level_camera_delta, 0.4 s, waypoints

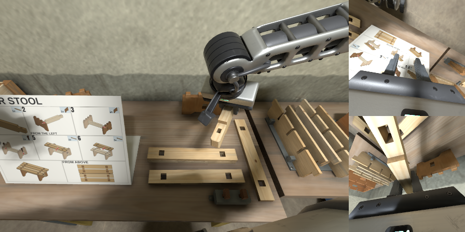R 157 310 287, 36 89 30, -86 19 47, 22. L -370 249 134, 0 100 0, -98 0 -21, 42. Base. Head -12 50. Camera 534, 0 77 64, 100 0 0

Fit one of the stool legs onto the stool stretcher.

R499499500500500500478 L500500500500500500500 B522498400 E500500
